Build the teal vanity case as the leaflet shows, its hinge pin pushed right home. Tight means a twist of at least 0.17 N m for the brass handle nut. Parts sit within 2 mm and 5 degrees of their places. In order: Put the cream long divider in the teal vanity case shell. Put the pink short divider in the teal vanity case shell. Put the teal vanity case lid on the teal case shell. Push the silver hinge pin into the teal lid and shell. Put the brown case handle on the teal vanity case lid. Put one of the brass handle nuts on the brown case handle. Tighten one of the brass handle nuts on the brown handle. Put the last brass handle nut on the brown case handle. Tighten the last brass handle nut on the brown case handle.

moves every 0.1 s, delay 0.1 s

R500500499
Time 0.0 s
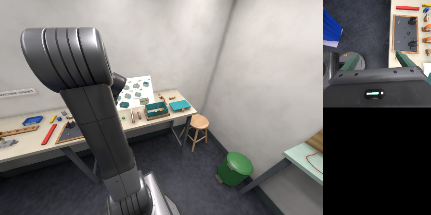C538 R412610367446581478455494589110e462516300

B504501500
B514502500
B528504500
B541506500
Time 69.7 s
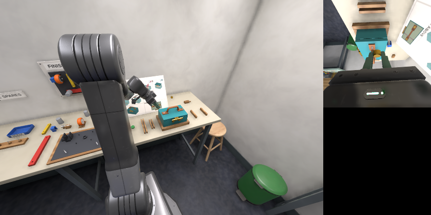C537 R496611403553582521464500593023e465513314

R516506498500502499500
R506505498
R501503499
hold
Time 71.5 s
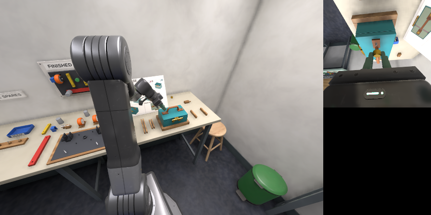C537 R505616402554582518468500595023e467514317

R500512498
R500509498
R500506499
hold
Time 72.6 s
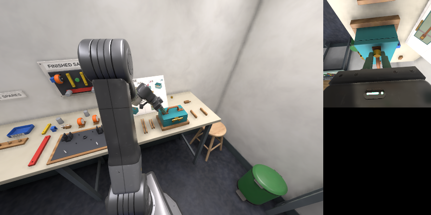C537 R505622402555582518469500595024e467516321

R500500499499500503500
R499500499497500509500
R499500499496500513500
R500500499495500516500
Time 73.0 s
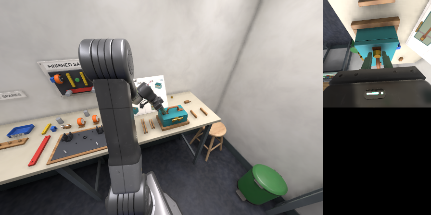C537 R505622402550585516469500595029e468516321

R499500499494500517500
R499500499494500518500
R498500499494500518500
R498499499494500517500
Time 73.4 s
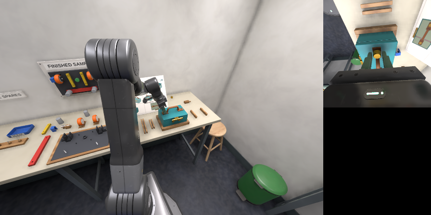C537 R505623401527596509469500595029e471516322

R498499499495500516500
R498499499496500514500
R499499498497492509500
R499499498498477504500
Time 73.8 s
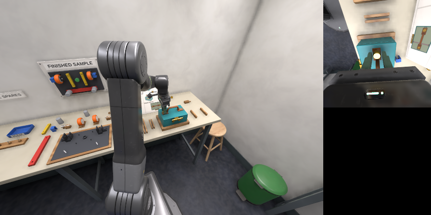C537 R504623402506600502469500595029e476517325

R499500499499467501500
R500500499500463500500
R500499499500462500500
R499499499500463500500
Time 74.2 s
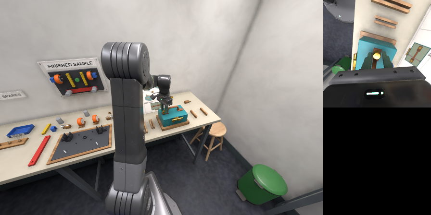C537 R504623401500600500432500574029e477518326

R499499499500471500485
hold
R500499499500510500500
R500499499500535499500
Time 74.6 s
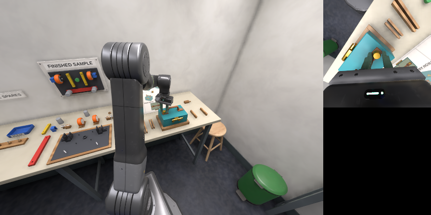C537 R504623401499600500409500541029e477518326

R500499499500550499500
R499499499500555500500
R499499499500556500500
R499499499500556500500
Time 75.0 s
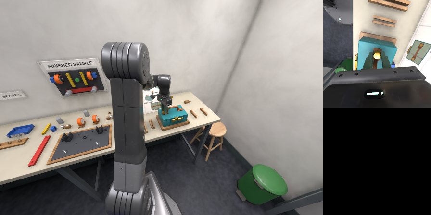C537 R504623401500600500452500588023e477518326

R499499499500556500500
R499499499500556500500
R499499499500543500500
R499499499500521500500
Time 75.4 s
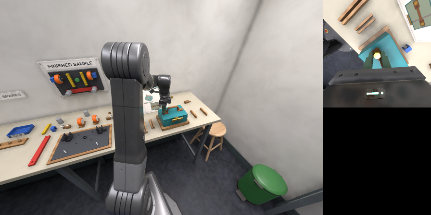C537 R504623401500600500532500595023e477518326

R499499499500506500500
hold
hold
R500499499500499500510
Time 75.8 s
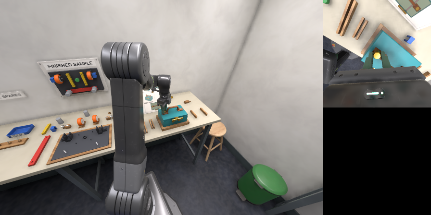C537 R504623401500600500550500587023e476518326

R499499499500495500505
R499499499500476500500
R499499499500456500500
R499499499500446500500
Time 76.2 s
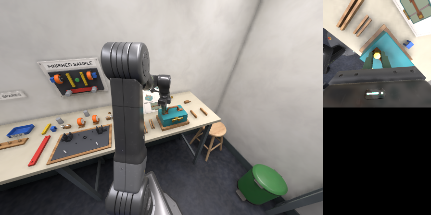C537 R504623401500600500527500596030e476518326

R500499499500444500500
R500499499500444500500
R500500498500445500500
R499500498500445500500
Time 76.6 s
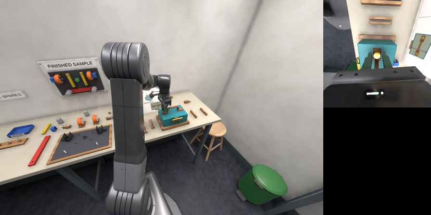C537 R504623401500600500448500585028e477518326

R499499499500448500486
R499499499500467500500
R500499499500492500500
R500499499500522500500
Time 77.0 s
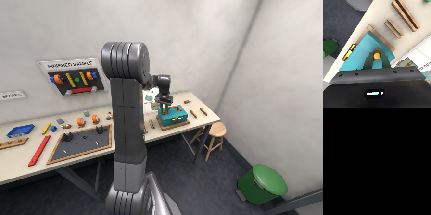C537 R504623401500600500409500542023e476518326

R500499499500545500500
R499499499500554500500
R499499499501555500500
R499499499501556500500
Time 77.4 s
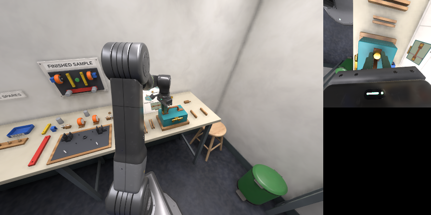C537 R504623401500600500452500588023e477518326

R499499499500556500500
R500499499500556500500
R500499499500552500510
R500499499500532500505
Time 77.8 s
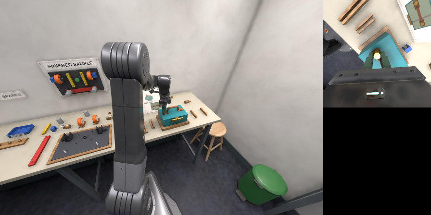C537 R504623401500600500532500595023e477518326

R499499499500507500500
R499499499500478500500
R499499499500456500500
R500499498500446500500
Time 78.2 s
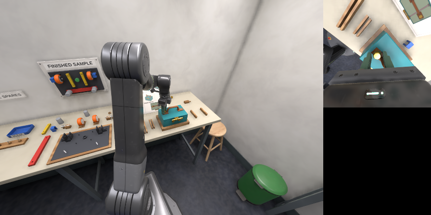C537 R504623401500600500527500596028e476518326

R500499498500445500500
R499499499500444500500
R499499499500444500500
R499499499500444500500
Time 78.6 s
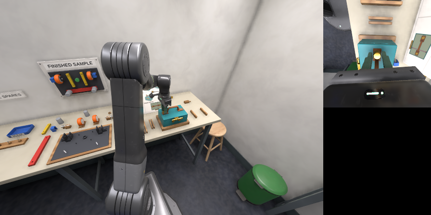C537 R504623401500600500448500585028e476518326

R500499499500448500486
R500499499500468500500
R500499499500493500500
R499499499500522500500
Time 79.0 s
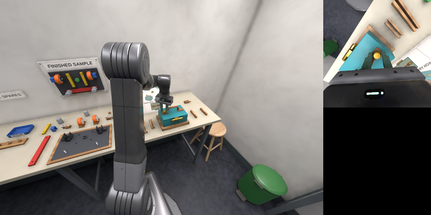C537 R504623401500600500410500543028e477518326

R499500499500544500500
R499500499501554500500
R499500499501556500500
R499500499500556500500
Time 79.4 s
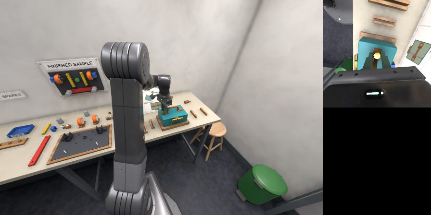C537 R504623401500600500452500588023e476518326

R499499499500556500500
R499499499500556500500
R499499499500552500500
R499499499500533500500
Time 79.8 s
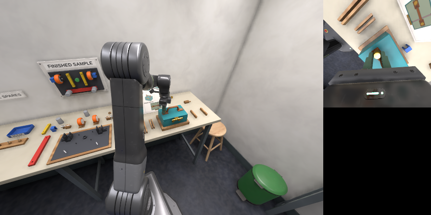C537 R504623401500600500532500595023e476518326

hold
hold
hold
R499499499500499500510
R499499499500495500505
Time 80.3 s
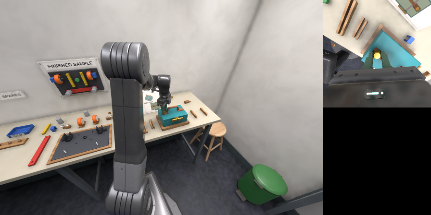C537 R504623401500600500549500587023e476518326

R499499499500476500500
R499499499500456500500
R500499499500447500500
R500499499500445500500
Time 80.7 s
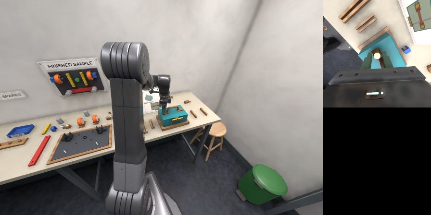C537 R504623401500600500507500600028e476518326

R500500498500444500500
R499500498500444500500
R499499499500444500500
R499499499500448500486
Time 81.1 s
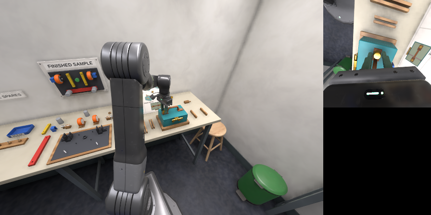C537 R504623401500600500432500573028e476518326

R500499499500468500500
R500499499500493500500
R500499499500522500500
R499499499500544500500
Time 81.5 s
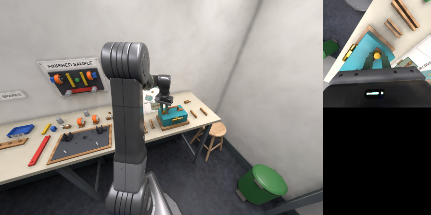C537 R504623401500600500412500547023e477518326

R499499499500554500500
R499499499500556500500
R500499499500556500500
R500499499500556500500
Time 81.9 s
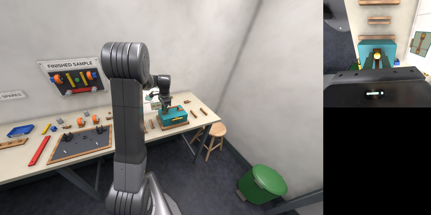C537 R504623401500600500471500596023e476518326

R500499499500556500500
R499499499500552500510
R499499498500532500505
R499499498500507500500
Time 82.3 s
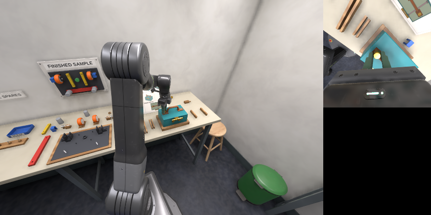C537 R504623401500600500546500589023e477518326

R499499499500478500500
R500499499500456500500
R500500499500446500500
R500499499500444500500
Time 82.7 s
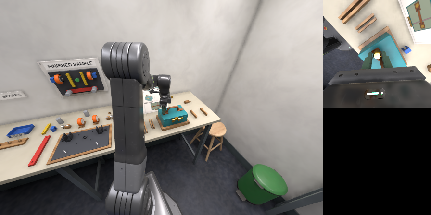C537 R504623401500600500508500600028e477518326

R499499499500444500500
R499499499500444500500
R499499499500444500500
R500499499500448500486
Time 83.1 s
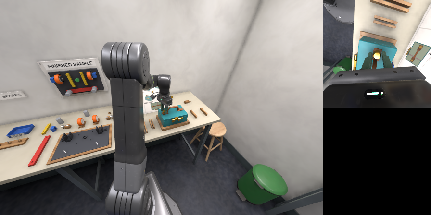C537 R504623401500600500432500573028e477518326

R500499498500468500500
R499500498500493500500
R499499499500522500500
R499500499500544500500
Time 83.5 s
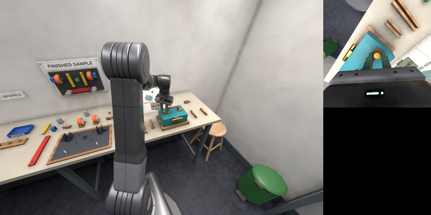C537 R504623401500600499412500547023e477518326

R500499499500554500500
R500499499500556500500
R500499499500556499500
R499499499500556499500
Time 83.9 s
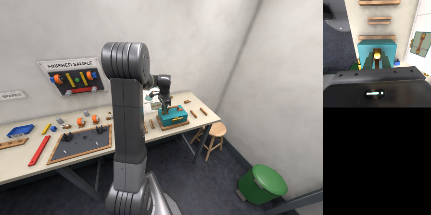C537 R504623401499600500471500596023e477518326

R499499499500556500500
R499499499500552500500
R500499499500533500500
hold
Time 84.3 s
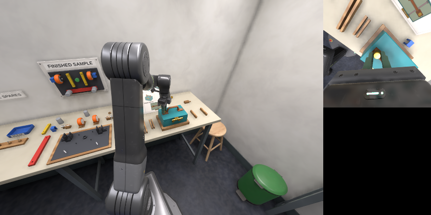C537 R504623401500600500546500589023e476518326

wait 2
R499499499500500500510
R499499499500495500505
R499499498500476500500
R499499498501456500500
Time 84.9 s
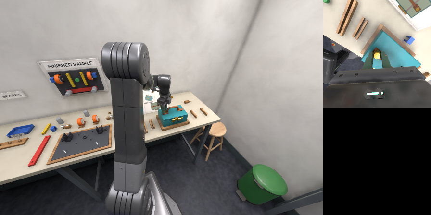C537 R504623401500600500547500588023e477518326

R500499499501446500500
R500500499500444500500
R499500499500444500500
R499499499500444500500
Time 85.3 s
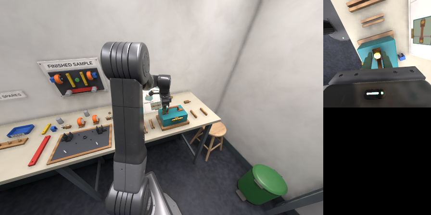C537 R504623401500600500477500597028e477518326

R500499499500445500500
R500499499500448500486
R499499499500468500500
R499499499500493500500
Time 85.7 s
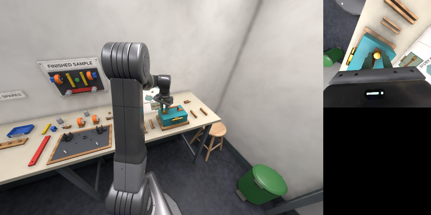C537 R504623401499600500414500550028e477518326

R500499499500522499500
R500499499500544499500
R499499499500554500500
R499499499500556500500
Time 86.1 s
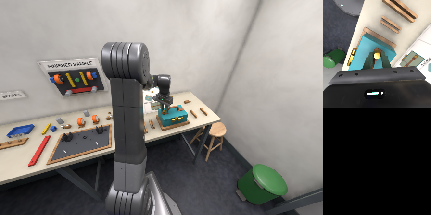C537 R504623401500600500428500569023e477518326

R499499499500556500500
R499499499500556500500
R500499498500556500500
R500499498500552500510
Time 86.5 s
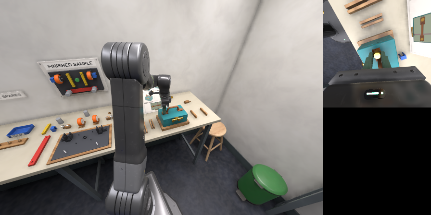C537 R504623401500600500502500600023e477518326

R499499499500532500505
R499499499500507500500
R499499499500478500500
R500499499500456500500
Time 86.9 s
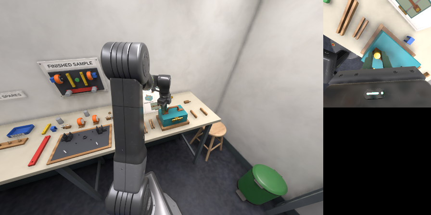C537 R504623401500600500547500588033e477518326

R500499499500446500500
R500499499501444500500
R499500499501444500500
R499500498500444500500
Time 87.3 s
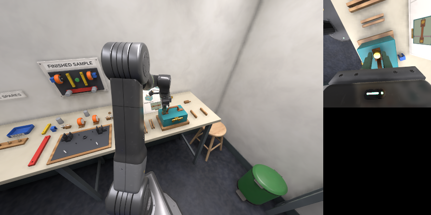C537 R504623401499600500477500597028e477518326

R499499498500444499500
R500499499500448500486
R499499499500468500500
R500500499500493500500
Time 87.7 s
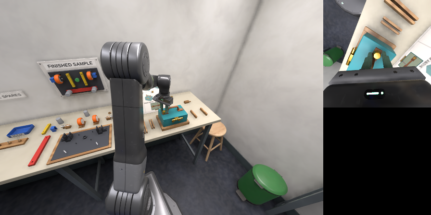C537 R504623401500600500414500550028e477518326

R499499499500522500500
R500499499500544500500
R500499499500554500500
R499499499500556500500
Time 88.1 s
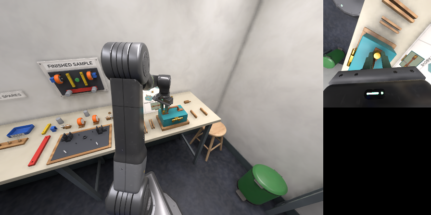C537 R504623401500600500427500569023e477518326

R499499499500556500500
R499499499500556500500
R500499499500556500500
R500499498500552500500
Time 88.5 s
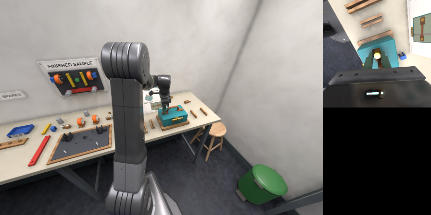C537 R504623401500600500502500600023e477518326

R500499498500533500500
hold
R499499499
hold
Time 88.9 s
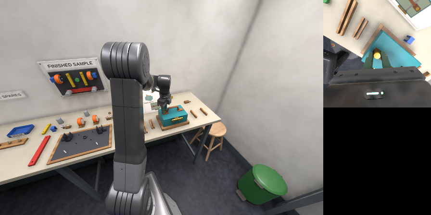C537 R504623401500600500549500587023e477518325

R499499499500500500510
R499499499500500500505
R499499499500495500500
R499499499500476500500
R500499499500456500500
R500499499500446500500
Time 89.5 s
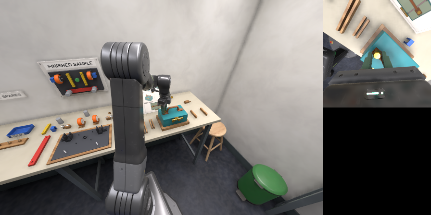C537 R504623401500600500536500593028e476518326

R500499499500444500500
R499499499500444500500
R499499498500444500500
R499499498500444500500
